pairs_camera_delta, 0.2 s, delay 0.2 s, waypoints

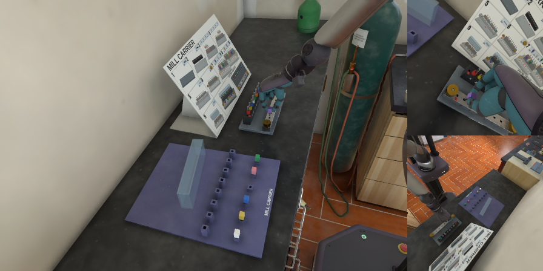R 223 -93 941, 11 72 68, -92 -18 34, 1, tips 15 35 124, 16 57 125, 7 45 63, -10 42 56, -22 41 51. Base. Camera 673, -13 -72 -68

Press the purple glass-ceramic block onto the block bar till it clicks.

position x=+1 y=+1 z=+2 rotation rx=+0.2 ry=+0.0 rz=+0.0 grip=-1 thumb thumb_x=+2 thumb_y=+15 thumb_z=-5 index index_x=+3 index_y=-14 index_z=-5 middle middle_x=+0 middle_y=-1 middle_z=+1 ring ring_x=-1 ring_y=+0 ring_z=+0 little little_x=+0 little_y=+0 little_z=+0 | base forward=+0 left=+0 turn_left=+0.0
